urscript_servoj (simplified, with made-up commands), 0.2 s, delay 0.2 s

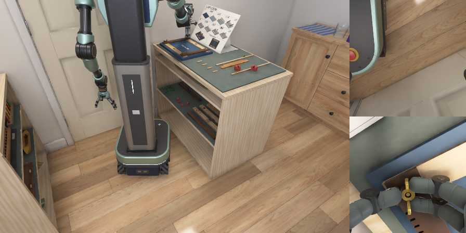R joints 42 13 54 9 -96 168, 618 -357 845, 0 0 -100, -100 -8 0, 7, tips 0 -15 130, 12 9 131, -12 10 131. L joints -32 4 66 0 -35 -89, 80 286 489, 0 6 -100, 3 100 6, 126, tips 0 75 145, 12 -74 147, -12 -74 147. Torso joints 737. Base. Camera -1280 -248 1480, 78 0 -62, 0 -100 0
right: servoj([0.7331, 0.2236, 0.9396, 0.1636, -1.6766, 2.9317])
right: rq_move(240)
right: set_thumb([0.000, -0.015, 0.130])
right: set_index([0.012, 0.009, 0.131])
right: set_middle([-0.012, 0.010, 0.131])
left: servoj([-0.5567, 0.0721, 1.1571, 0.0015, -0.6044, -1.5607])
left: rq_move(0)
left: set_thumb([0.000, 0.075, 0.145])
left: set_index([0.012, -0.074, 0.147])
left: set_middle([-0.012, -0.074, 0.147])
set_torso([0.737])
set_base([0.000, 0.000, 0.0000])

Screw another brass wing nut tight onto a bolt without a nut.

right: servoj([0.7393, 0.2334, 0.9873, 0.1799, -1.7346, 2.4935])
right: rq_move(208)
right: set_thumb([0.000, -0.022, 0.130])
right: set_index([0.012, 0.019, 0.131])
right: set_middle([-0.012, 0.019, 0.131])
set_base([0.000, 0.000, 0.0001])
